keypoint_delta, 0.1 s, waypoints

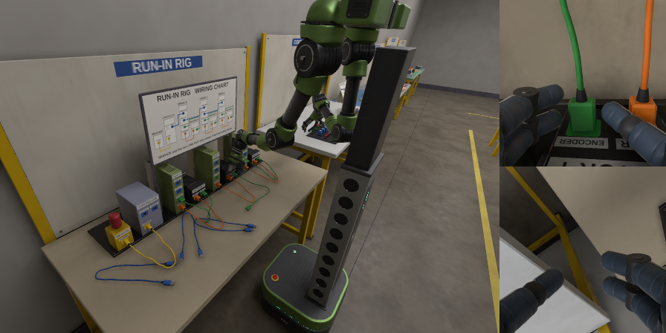R 423 600 1580, -38 91 18, -85 -26 -46, 30, tips 0 -24 146, 12 23 146, -12 23 147. L -46 783 1269, 6 99 12, -71 13 -69, 31, tips 0 24 145, 12 -24 146, -12 -24 146. Base. Camera 843, 2 50 87, 100 -5 0

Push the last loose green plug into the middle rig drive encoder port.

R499500500505501502497498498t500501500i500500500m500499500 L526474476496501497503500503t500503500i500500500m500499500 B500500500
